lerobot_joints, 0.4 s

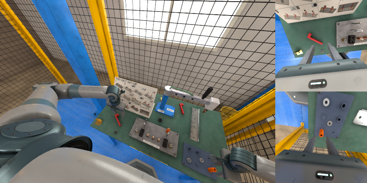R joints 63 68 -110 130 46 -76 -14, 342 -401 945, 0 -20 -98, 100 -1 0, 44. L joints 46 62 -72 132 60 -87 68, 403 304 1013, 0 0 -100, 0 -100 0, 60. Torso joints 939. Base. Camera 128 31 1667, 63 26 -73, 39 -92 0
{"right_j1.pos": 62.8, "right_j2.pos": 68.1, "right_j3.pos": -110.1, "right_j4.pos": 130.5, "right_j5.pos": 46.3, "right_j6.pos": -76.0, "right_j7.pos": -14.4, "right_grip.pos": 34, "left_j1.pos": 46.2, "left_j2.pos": 61.7, "left_j3.pos": -72.3, "left_j4.pos": 131.7, "left_j5.pos": 60.4, "left_j6.pos": -87.1, "left_j7.pos": 67.7, "left_grip.pos": 47, "t1.pos": 938.8, "forward.pos": 0.0, "left.pos": 0.0, "turn_left.pos": 0.0}

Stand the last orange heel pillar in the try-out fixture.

{"right_j1.pos": 59.7, "right_j2.pos": 65.8, "right_j3.pos": -110.7, "right_j4.pos": 126.8, "right_j5.pos": 43.7, "right_j6.pos": -73.5, "right_j7.pos": -13.5, "right_grip.pos": 35, "left_j1.pos": 46.2, "left_j2.pos": 61.7, "left_j3.pos": -72.3, "left_j4.pos": 131.6, "left_j5.pos": 60.5, "left_j6.pos": -87.1, "left_j7.pos": 67.7, "left_grip.pos": 47, "t1.pos": 938.8, "forward.pos": 0.1, "left.pos": 0.2, "turn_left.pos": 0.0}
